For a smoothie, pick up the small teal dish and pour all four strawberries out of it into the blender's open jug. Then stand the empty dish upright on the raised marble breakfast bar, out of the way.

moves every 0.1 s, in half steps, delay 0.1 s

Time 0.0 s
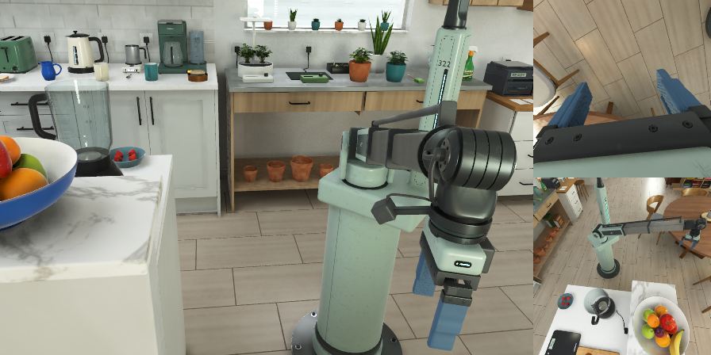C526 R558605360495600496514505599094e564556386

hold
R494500510496502500500
R484502522492504500500
R470504544486506502500
R456506560478510502500
R444506578474512504500
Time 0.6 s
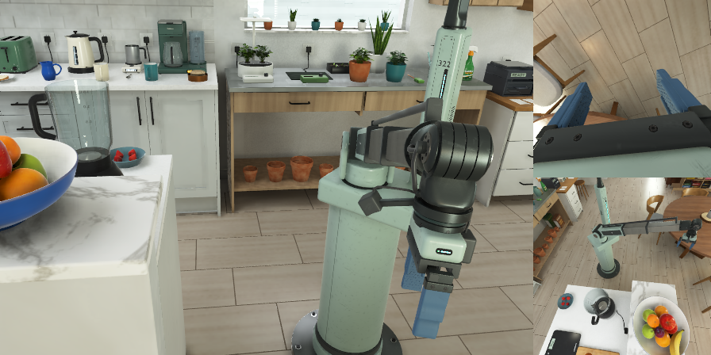C526 R553606368494599487518514597094e560558399

R436508588470514504500
R434508590470514506500
R432508592470514506500
R432506590472514506500
R432506594474516506500
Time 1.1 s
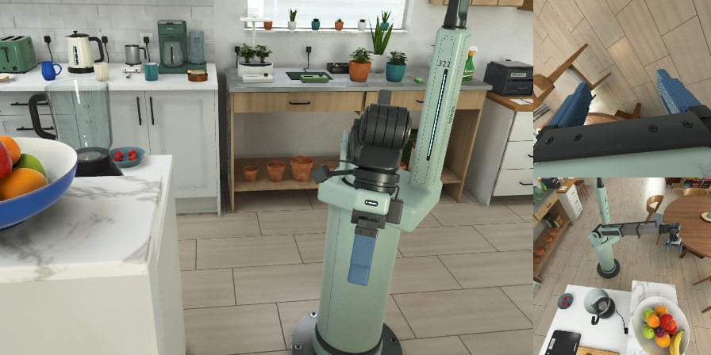C526 R536608391486592463528539588094e550564434

R432506594474516508500
R432508594476514508500
R432506594480514508500
R432506594482514508500
R432506596482514508500
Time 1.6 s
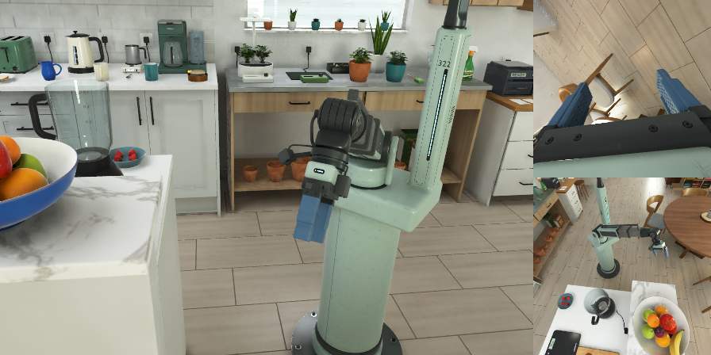C526 R519609416475581448536558573094e542572467

R432506594484514508500
R432506598486514508500
R434508596490514506500
R432508600492516506500
R432508600492516506500
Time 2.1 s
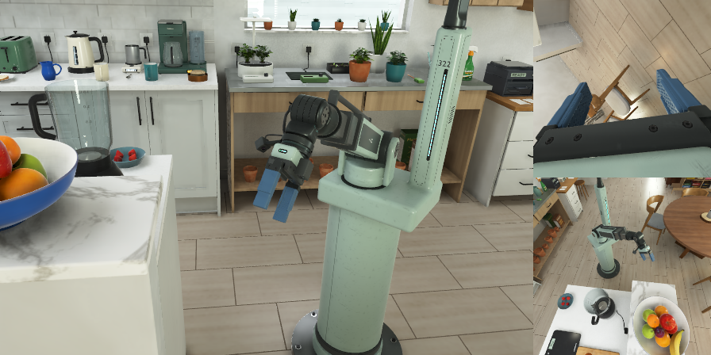C526 R501611441463573443540568561094e534579493

R436508598494514504500
R436510598498514502500
R434508600500514502500
R434508602500516502500
R438508602500516500500
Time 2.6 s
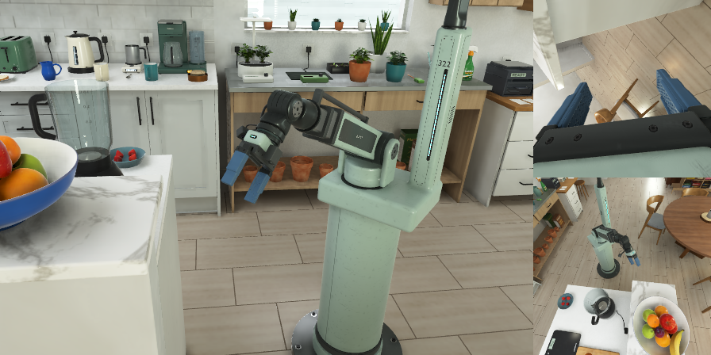C526 R485613466455571446546571554094e526583515

R436510604500516500500
R436510602500514500500
R436510604502514502500
R438510602502514502500
R438510604502516500500
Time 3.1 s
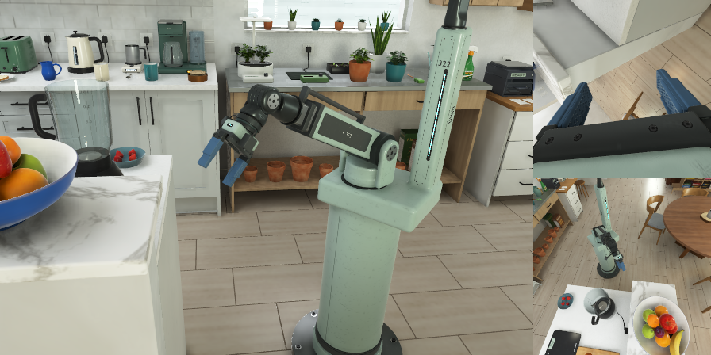C526 R469615493448570452552571548094e517586534

R436508602500516500500
R436508602500516500489
R436510602502514500500
R438512606502514498478
R442514606502514498500
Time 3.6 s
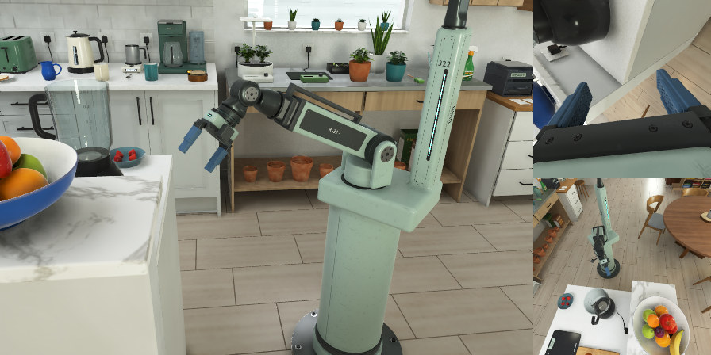C526 R452618522443571459559570540083e506588553

R444514604502516498473
R442514606504516498500
R440514606504516496479
R440514604506516494500
R440516606506516492486
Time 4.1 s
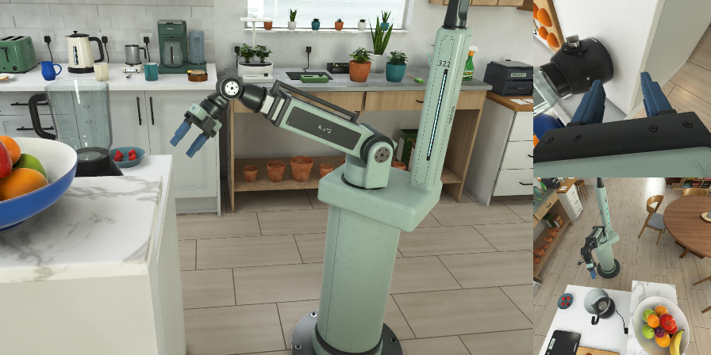C526 R438621547441574468565568534049e495589570

R442518604506516492500
R442518604504516492487
R440518602504516492500
R440520602504514492487
R438524602504514494500
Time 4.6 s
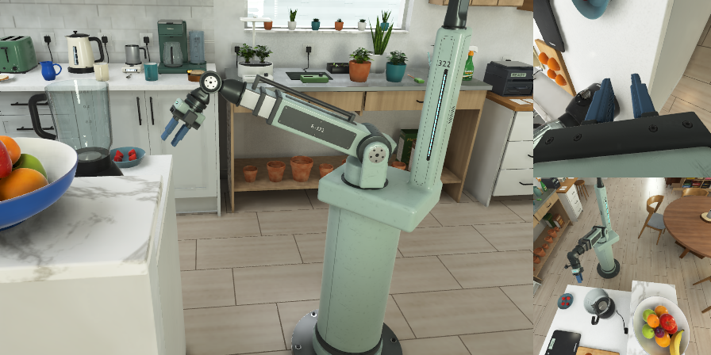C526 R424626573443579478574561527018e480590587

R436526602504516494500
R438528592502516496500
R442532580502514498500
R454532558502512498500
R464530534502508498500
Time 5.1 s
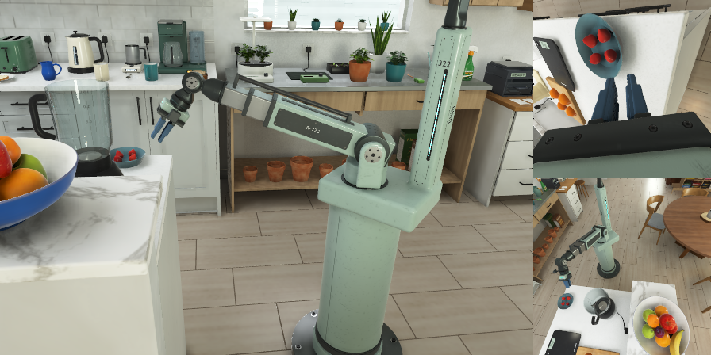C526 R408635596443581487579558518016e465594601

R478520516
R490510506500502502500
hold
hold
hold
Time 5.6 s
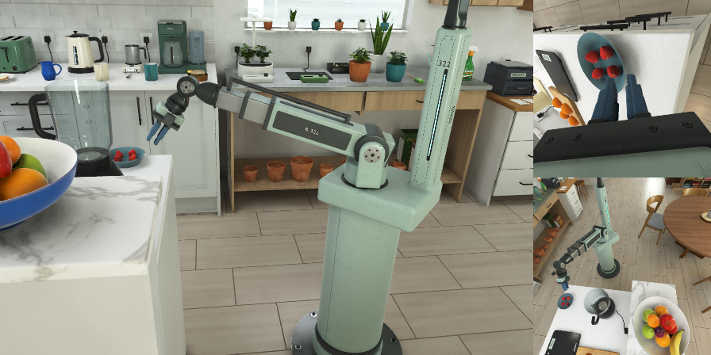C526 R406636597443581487579559517016e463597602

hold
R492514498500500496500
R482528496502500494500
R472542494502500492500
R470546494502500494500
R470546494
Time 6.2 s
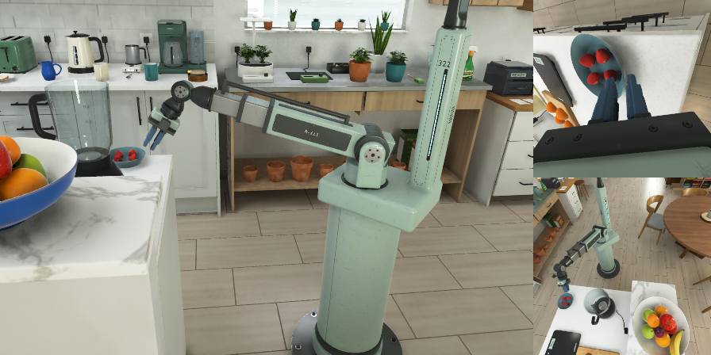C526 R401644596446584488582555518016e456601601

R476540496
R482530496
R488520498
hold
hold
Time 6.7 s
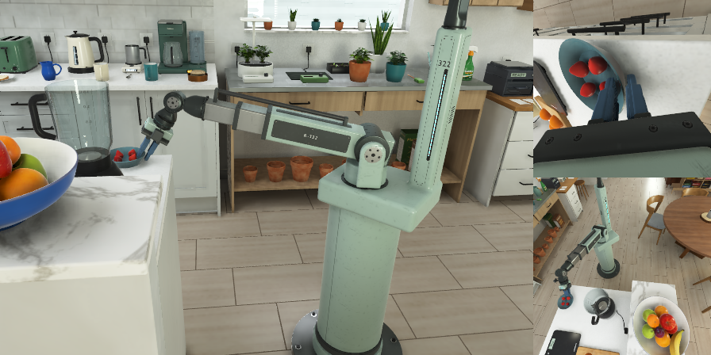C526 R397651595447584488582555518016e452607600

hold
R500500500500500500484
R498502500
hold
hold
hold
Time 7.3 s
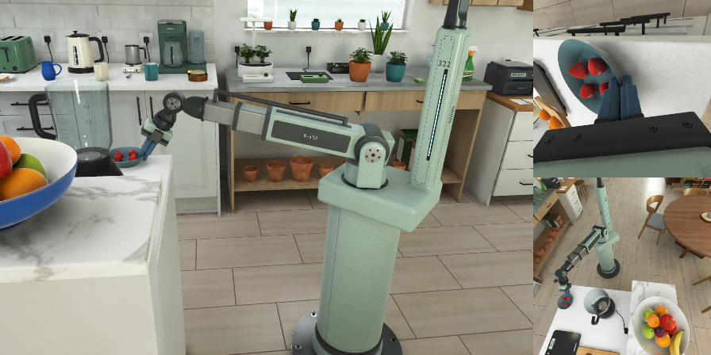C526 R397651595447584489582554518005e452607600

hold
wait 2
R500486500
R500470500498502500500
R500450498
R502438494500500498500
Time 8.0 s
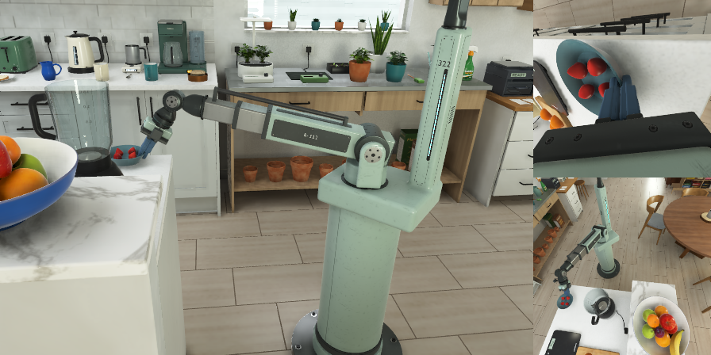C526 R397647595447584488582554517008e452603600

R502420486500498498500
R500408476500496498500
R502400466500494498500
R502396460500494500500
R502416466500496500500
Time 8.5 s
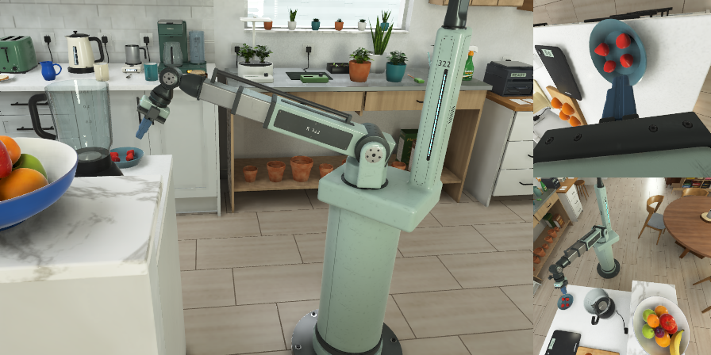C526 R397625590449585487583553520000e450582595

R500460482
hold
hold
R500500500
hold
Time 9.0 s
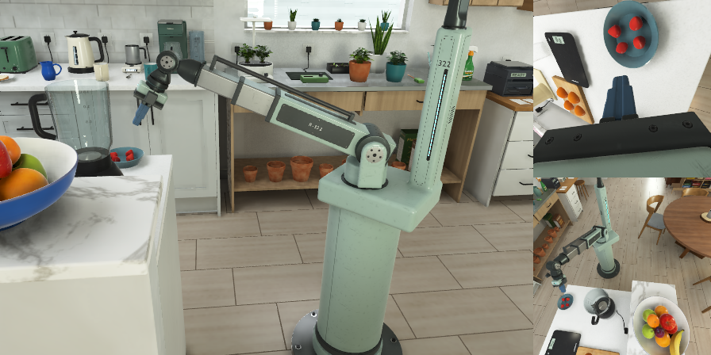C526 R397617586449585487582553521000e450577594

hold
R500500500500500500516
hold
hold
hold
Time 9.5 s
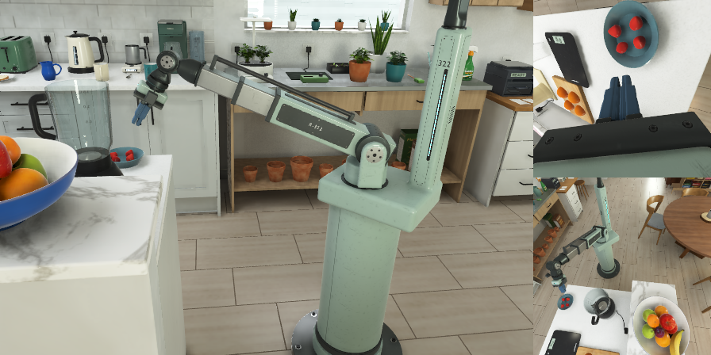C526 R397617586449585487582553521016e450577594

hold
hold
R500504502
R502518508
R506534514
R508550520500500502500
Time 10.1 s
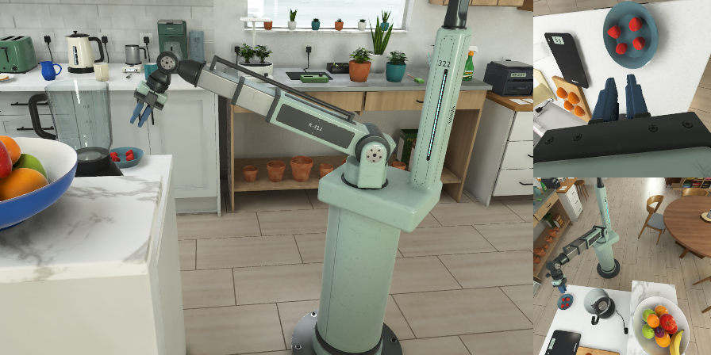C526 R398619588449585487582553521016e451580595

R510560524
R510568528
R508564528500500502500
R506562524
R504558520
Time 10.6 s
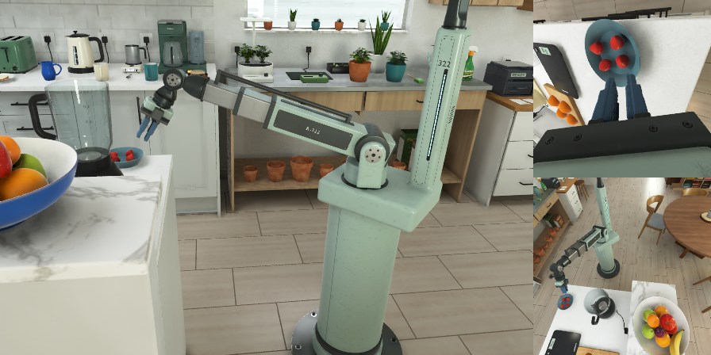C526 R400635594448584486581554521016e454594600

R498556516500500502500
R490552508
R484544500
R480536496
R484524496
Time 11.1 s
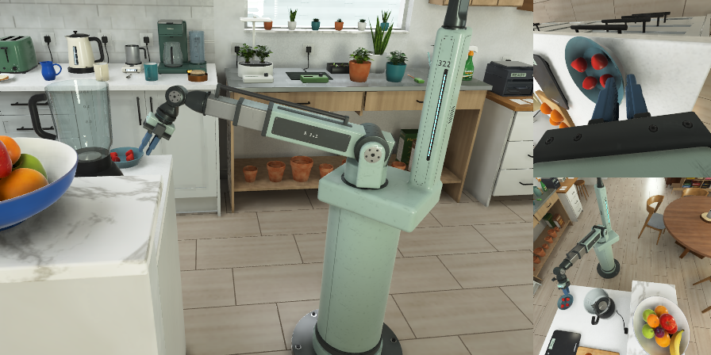C526 R397648596447584486581555521016e452605602

R490518498
R496508500
R498502500
R500498500500500500484
R500500500
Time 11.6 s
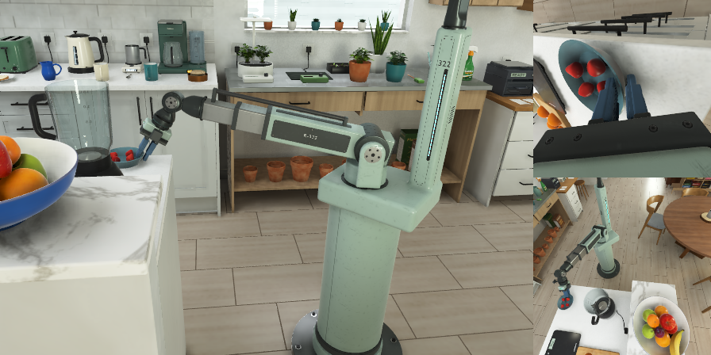C526 R396651596447584486581555521016e451607601

hold
hold
hold
hold
hold
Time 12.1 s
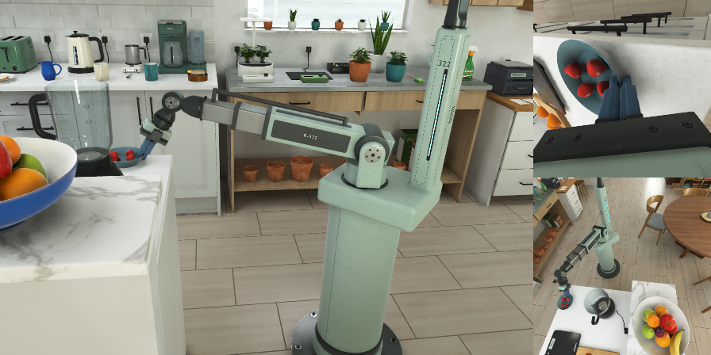C526 R396651596447584486581554521005e451607601

hold
R498488498
R498472498
R498452498500498500500
R500436496500498498500
R502418486
R502406476500498500500
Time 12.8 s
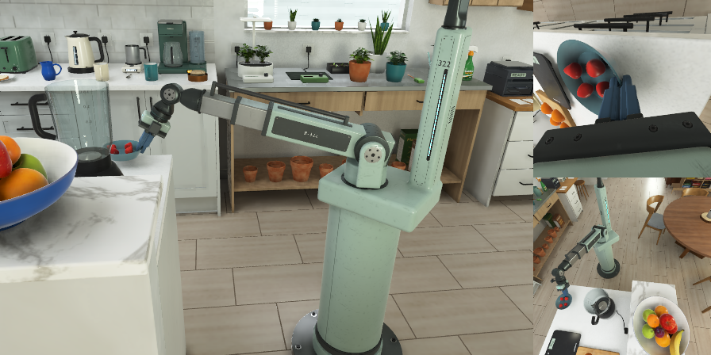C526 R396638594449585486582553522005e450595600

R502398466500496500500
R502394460500494500500
R504394454500494500500
R504396452500494500500
R502396448500494500500
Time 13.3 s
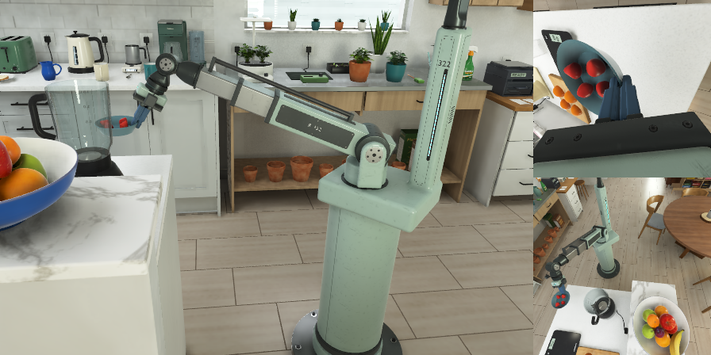C526 R397614585450585485581552525005e448572592

R502398448498494500500
R502396446498494502500
R504396446498494502500
R504396446500494502500
R502400446500494500500
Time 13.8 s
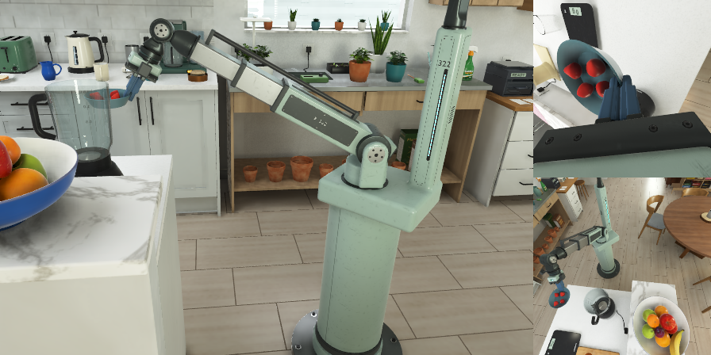C526 R397588572451585482580552529005e447549582

R504398444500494500500
R504400440500492500500
R504408432502492502500
R504420420504492502500
R506442414508494502500
